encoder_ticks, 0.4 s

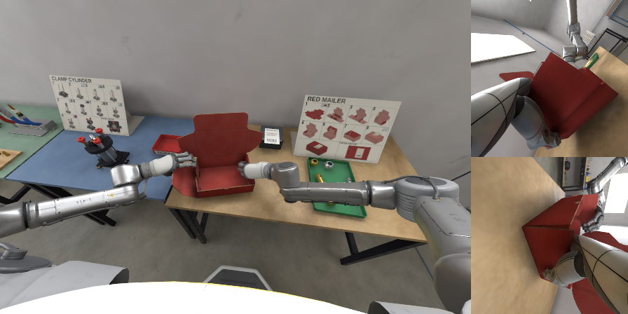R joints 49 43 -89 103 -10 -22 7, 596 -8 39, 77 13 -63, -22 97 -7, 4, tips 19 51 132, 25 71 134, 7 71 134, -12 69 130. L joints 14 71 -57 109 24 25 7, 531 259 91, 54 -48 -69, -18 74 -65, 55, tips 12 -13 134, 25 -83 135, 7 -84 135, -12 -84 131. Torso joints 775. Base. Head 6 50. Camera 128 10 670, 64 7 -77, 11 -99 0
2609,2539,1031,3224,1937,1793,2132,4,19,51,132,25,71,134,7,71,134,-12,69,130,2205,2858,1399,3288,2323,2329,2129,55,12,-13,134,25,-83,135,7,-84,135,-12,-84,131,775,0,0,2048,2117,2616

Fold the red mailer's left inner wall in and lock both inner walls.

2567,2529,1068,3202,1881,1814,2122,0,22,77,118,24,58,130,7,66,132,-12,67,130,2203,2794,1436,3347,2286,2128,2087,47,13,-21,134,25,-83,135,7,-84,135,-12,-84,131,774,0,0,2048,2117,2616
